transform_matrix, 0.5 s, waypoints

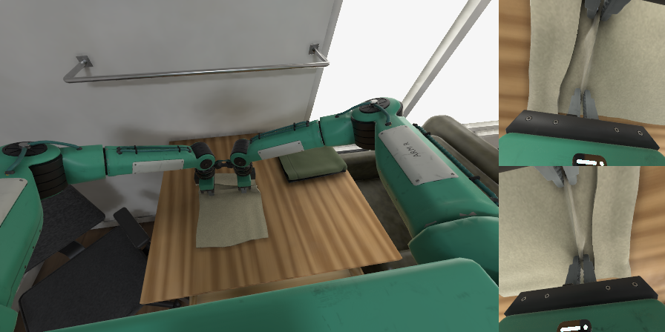R 580 -56 816, 0 0 -100, 100 -4 0, 7. L 587 75 815, 1 -1 -100, -100 6 -1, 6. Base. Head -9 49. Camera 132 -11 1474, 65 -10 -75, -15 -99 0
right matrix: 0.043 0.999 0.005 0.580 0.999 -0.043 0.000 -0.056 0.000 0.005 -1.000 0.816; gripper: 0.007
left matrix: -0.057 -0.998 0.006 0.587 -0.998 0.057 -0.005 0.075 0.005 -0.006 -1.000 0.815; gripper: 0.006
base: 0.000 0.000 0.000
head: -0.149 0.851

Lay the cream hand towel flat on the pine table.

right matrix: 0.041 0.999 0.003 0.582 0.999 -0.041 -0.004 -0.056 -0.004 0.003 -1.000 0.836; gripper: 0.006
left matrix: -0.058 -0.998 0.001 0.587 -0.998 0.058 -0.001 0.076 0.001 -0.001 -1.000 0.834; gripper: 0.007
head: -0.147 0.849
